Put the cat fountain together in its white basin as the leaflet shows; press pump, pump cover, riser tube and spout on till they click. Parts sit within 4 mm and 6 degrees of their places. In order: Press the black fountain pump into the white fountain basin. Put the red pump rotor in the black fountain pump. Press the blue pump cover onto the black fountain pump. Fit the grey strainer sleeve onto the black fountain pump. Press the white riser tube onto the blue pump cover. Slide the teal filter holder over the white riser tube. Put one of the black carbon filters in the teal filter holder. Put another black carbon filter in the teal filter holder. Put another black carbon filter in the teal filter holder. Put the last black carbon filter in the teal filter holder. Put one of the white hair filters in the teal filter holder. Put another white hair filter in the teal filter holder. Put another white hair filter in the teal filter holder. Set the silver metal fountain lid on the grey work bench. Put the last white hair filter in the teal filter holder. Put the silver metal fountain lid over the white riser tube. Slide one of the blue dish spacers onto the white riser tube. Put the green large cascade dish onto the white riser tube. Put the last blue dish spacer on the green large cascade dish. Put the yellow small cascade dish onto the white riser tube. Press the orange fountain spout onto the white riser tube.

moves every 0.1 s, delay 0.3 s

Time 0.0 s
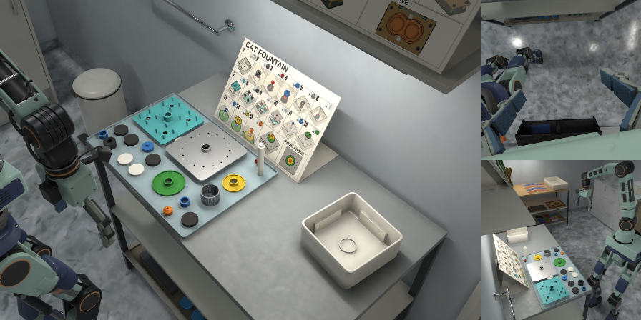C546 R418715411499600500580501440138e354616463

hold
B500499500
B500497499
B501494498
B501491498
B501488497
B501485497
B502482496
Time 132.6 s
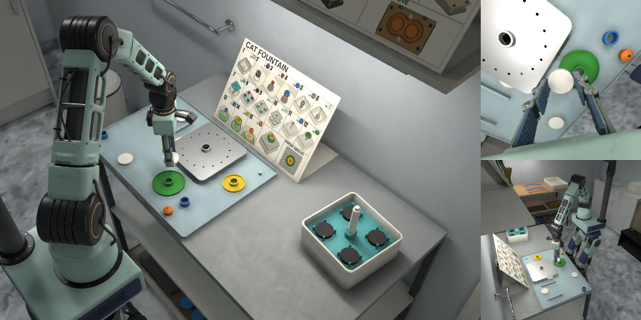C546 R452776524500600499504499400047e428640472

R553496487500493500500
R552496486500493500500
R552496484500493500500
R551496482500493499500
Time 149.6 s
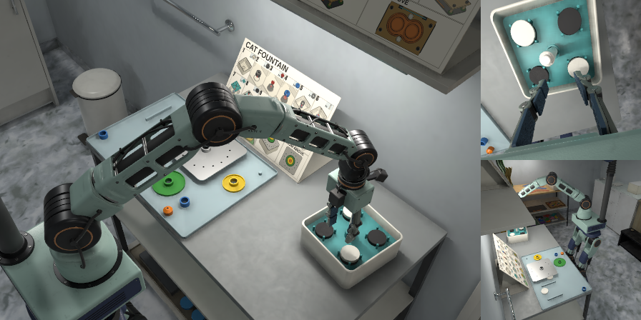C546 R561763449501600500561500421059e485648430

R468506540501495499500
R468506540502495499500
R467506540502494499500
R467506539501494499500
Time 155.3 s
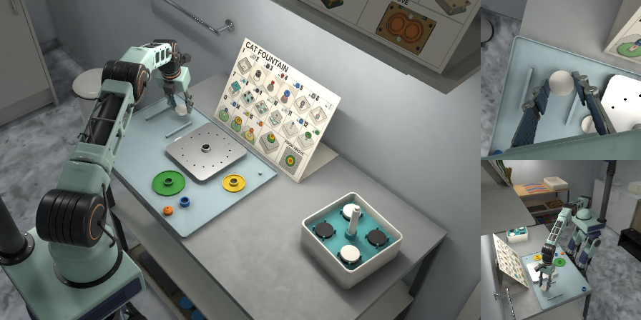C546 R450779589507597523596499473047e432679492

R539483470499504500500
R540491469499505501500
R541495469499505500500
R542498468499505500500
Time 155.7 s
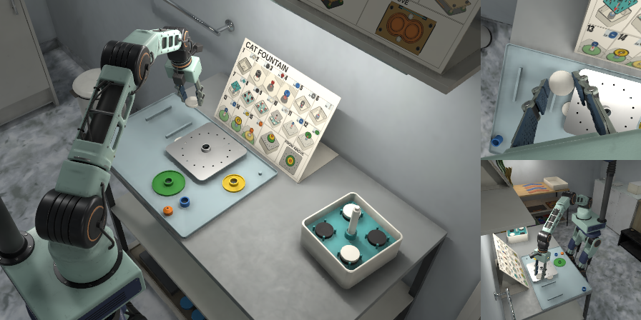C546 R464767578509597523594499467047e439662485

R542499468499505500500
R543499468499505500500
R543498468500505500500
R542498468500506500500
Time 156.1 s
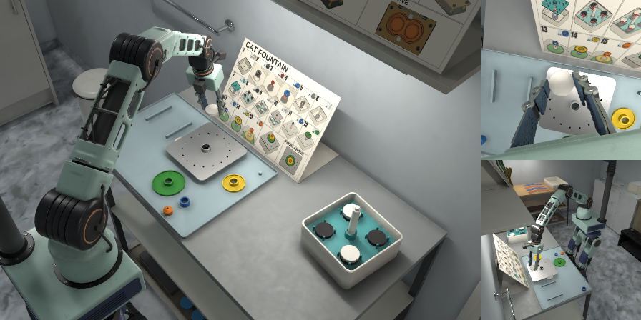C546 R482765564510597521592499460047e447654477

R542498468500506500500
R542499468499506500500
R541499469499506500500
R542498468500506499500
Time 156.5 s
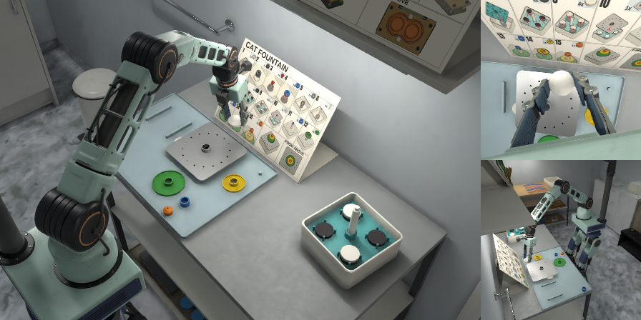C546 R501764550511597521588500452047e456650470

R542499467500506499500
R541499468500506500500
R541499468500506500500
R541498466500506500500
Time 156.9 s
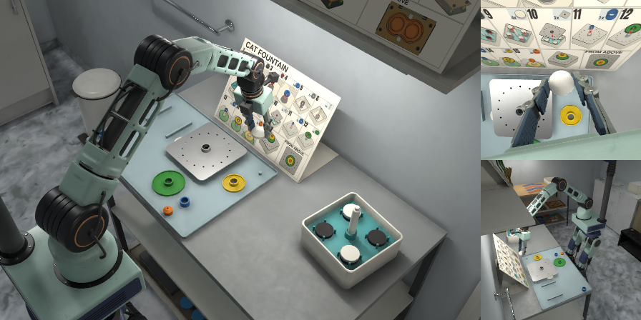C546 R519764536514597519583499445047e463649463

R540498465500506500500
R538499465500505500500
R538499463499506500500
R537498463500506499500
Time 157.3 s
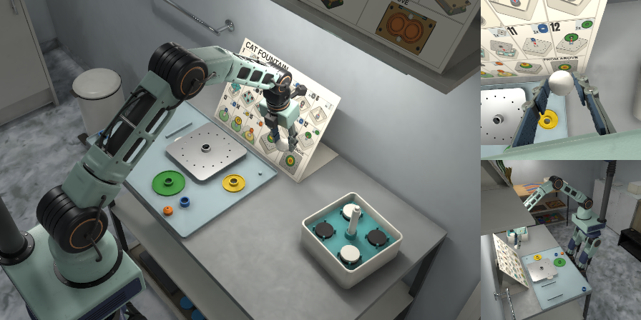C546 R536763521515597518578500437047e471649456

R537498462500506499500
R535499461500505500500
R534499460500505500500
R533499459500506500500
